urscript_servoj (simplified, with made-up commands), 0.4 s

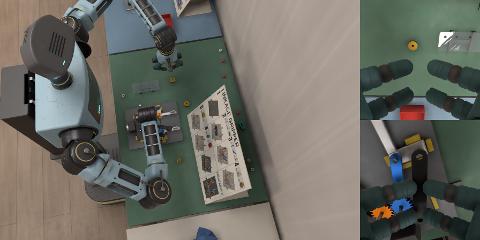R joints 55 34 -94 123 -128 87 21, 288 -62 54, 1 0 -100, -34 -94 0, 5, tips 19 -11 108, 19 11 108, -19 11 108, -19 -11 108. L joints 96 55 -104 120 -92 81 -114, 404 189 188, 0 2 -100, -100 -1 0, 13, tips 19 15 109, 19 -15 109, -19 -15 109, -19 14 109. Torso joints 782. Base. Camera 346 -531 1371, 5 36 -93, 98 -18 -2
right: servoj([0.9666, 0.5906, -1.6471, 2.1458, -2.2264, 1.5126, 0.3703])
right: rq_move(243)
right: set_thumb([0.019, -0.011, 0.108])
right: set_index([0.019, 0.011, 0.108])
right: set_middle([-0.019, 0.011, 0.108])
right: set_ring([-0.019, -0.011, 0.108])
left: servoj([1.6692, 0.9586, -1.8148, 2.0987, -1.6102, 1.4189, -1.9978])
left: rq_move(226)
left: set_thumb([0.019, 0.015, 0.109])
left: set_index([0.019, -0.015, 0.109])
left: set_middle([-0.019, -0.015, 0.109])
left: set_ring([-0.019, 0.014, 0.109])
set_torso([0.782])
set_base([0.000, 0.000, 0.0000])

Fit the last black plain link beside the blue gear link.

right: servoj([0.9603, 0.5872, -1.6578, 2.1383, -2.2455, 1.5066, 0.3737])
right: rq_move(255)
right: set_thumb([0.019, -0.008, 0.106])
right: set_index([0.019, 0.006, 0.105])
right: set_middle([-0.019, 0.006, 0.105])
right: set_ring([-0.019, -0.006, 0.105])
left: set_middle([-0.019, -0.014, 0.109])
left: set_ring([-0.019, 0.015, 0.109])
set_base([0.000, 0.000, 0.0002])
